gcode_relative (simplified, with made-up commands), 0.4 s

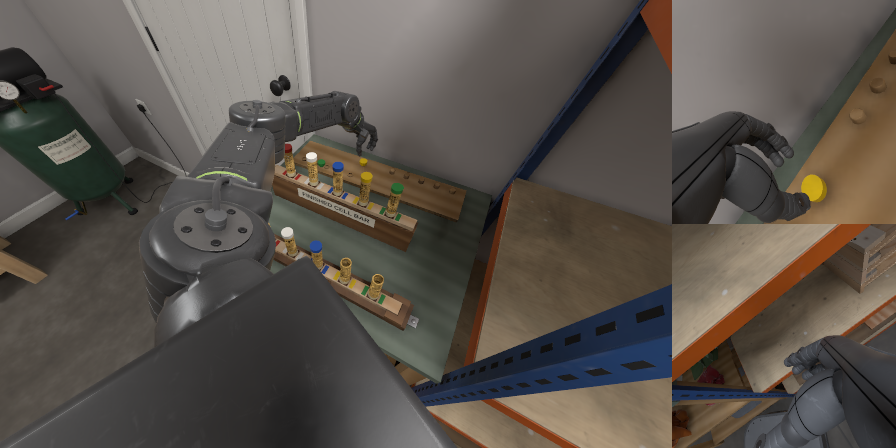R 263 -329 105, -14 87 -48, 76 -21 -62, 81, tips 13 -10 103, 18 89 104, 3 90 105, -11 90 102, -24 88 86. L 590 565 75, 0 0 -100, -99 -12 0, 36, tips 13 -15 105, 20 -63 105, 5 -64 105, -8 -34 56, -18 -33 50. Base. Head 53 53. Camera 96 60 594, 36 49 -80, 80 -60 0

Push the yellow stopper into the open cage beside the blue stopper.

T2 G91 G1 X-0.3 Y1.5 Z-31.0 A0.0 B0.0 C0.0 S35.3
